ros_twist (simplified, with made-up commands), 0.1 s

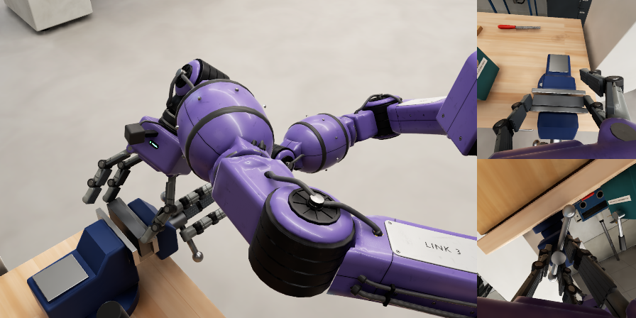R 658 -80 975, 71 71 -1, -51 52 69, 19. L 730 3 1078, 50 49 -72, 81 -55 19, 99. Camera 505 522 1700, 5 -73 -68, -100 -7 0

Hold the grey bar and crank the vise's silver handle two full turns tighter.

right_twist: {linear: {x: -0.004, y: 0.005, z: -0.002}, angular: {x: 1.49, y: 1.49, z: -0.01}}
right_gripper: {position: 0.010}
left_twist: {linear: {x: 0.000, y: -0.001, z: 0.000}, angular: {x: 0.00, y: 0.00, z: 0.00}}
left_gripper: {position: 0.087}
